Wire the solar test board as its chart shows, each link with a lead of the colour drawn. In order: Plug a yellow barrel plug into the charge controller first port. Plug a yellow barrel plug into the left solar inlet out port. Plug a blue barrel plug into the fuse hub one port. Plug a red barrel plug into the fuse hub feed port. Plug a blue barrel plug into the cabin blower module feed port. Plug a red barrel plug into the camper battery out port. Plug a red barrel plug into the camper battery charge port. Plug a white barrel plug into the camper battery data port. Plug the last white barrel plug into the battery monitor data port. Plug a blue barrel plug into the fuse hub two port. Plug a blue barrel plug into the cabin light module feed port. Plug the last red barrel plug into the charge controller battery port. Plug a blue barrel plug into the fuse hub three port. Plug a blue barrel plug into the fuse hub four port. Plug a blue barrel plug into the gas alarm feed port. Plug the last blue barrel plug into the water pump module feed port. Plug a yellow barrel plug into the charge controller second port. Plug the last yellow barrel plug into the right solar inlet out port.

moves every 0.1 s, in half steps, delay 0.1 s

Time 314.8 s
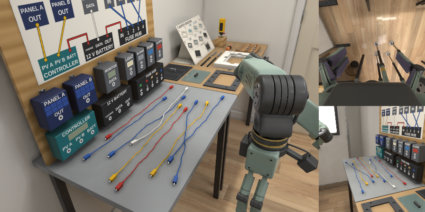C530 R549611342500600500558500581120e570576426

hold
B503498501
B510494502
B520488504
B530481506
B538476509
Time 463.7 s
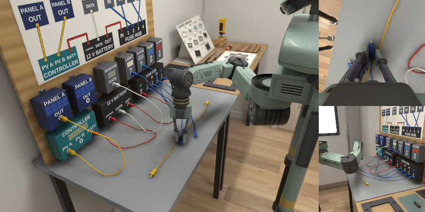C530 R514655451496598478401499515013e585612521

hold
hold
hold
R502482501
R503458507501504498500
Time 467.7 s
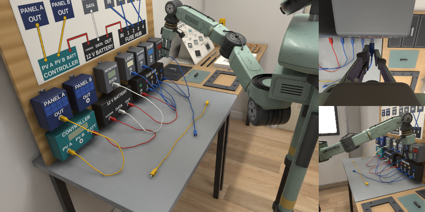C530 R504608580480597511548500588012e577582514

R486502508
R485502510
R482502510
R482502510
hold
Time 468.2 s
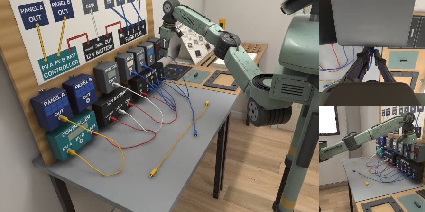C530 R502607581481598510548500588012e570582513

hold
R496502502
R503502499
hold
R503500499
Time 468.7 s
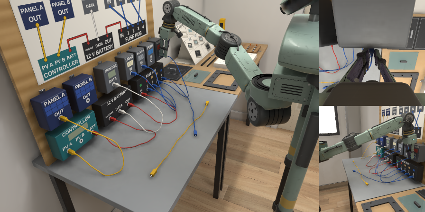C530 R502608581480597511548500588012e571582514

hold
hold
R501500498498500499512
hold
hold
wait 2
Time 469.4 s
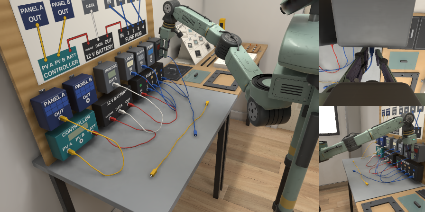C530 R502608581480597511548500588022e572582514

hold
R509494496
R523484488500498500500
R541472478500496500500e559484503
R554466469500492500500e574480500
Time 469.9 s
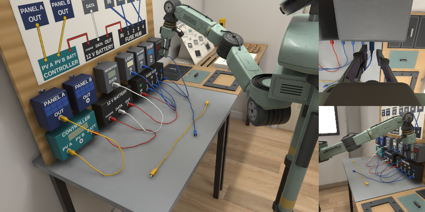C530 R504606580480597511548500588024e575582514

R572470457500480500500e595490501
R596482446498462499500e619504497
R602498431498448499500e627516495
R586512416497442501500e615528492
R561528399497438501500e596538492
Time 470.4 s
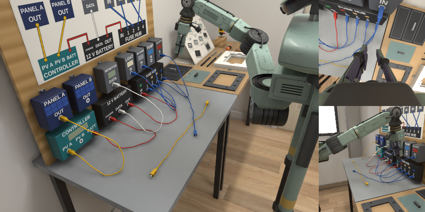C530 R525600567478597507524499597024e603580514

R532540389498438499500e575530487
R513550377497438498500e560520485
R504554374497438498500e546526490
R504554374497438498500e534530495
R501556370497438498500e531518491
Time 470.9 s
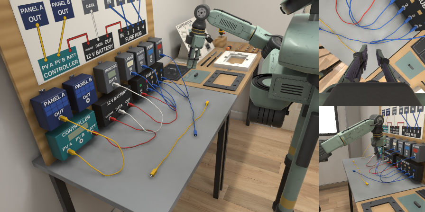C530 R534610540478597496474498596024e624588510

R501556370498438499500e522518495
R501556370498436499500e510530503
R500554372496436500500e497540512
R502554373496438500500e485542517
R502552373498440499500e470532519
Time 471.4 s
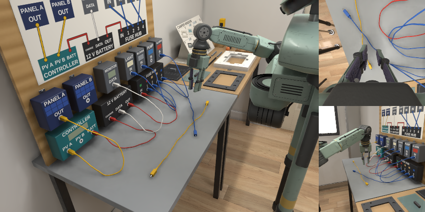C530 R534626502486598484421499562024e628595510

R497552372498438499500e459528525
R489548383497442501500e437524527
R477544402497450501500e424520529
R477540433498464499500e434516524
R488538469498482499500e465518512
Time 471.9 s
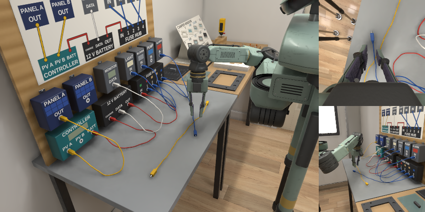C530 R532640470497598479401500514024e615602516

R496530491497492501500e491518504
R497514501499498502500
hold
R500500500
hold
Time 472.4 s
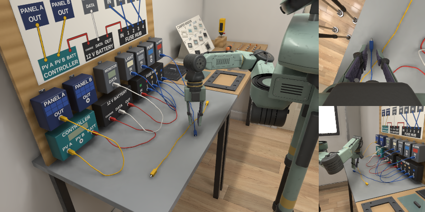C530 R531646466499598478400500505024e611605518

R501506498
R501520498
R501532498
R502536497
R501532498
R500524500
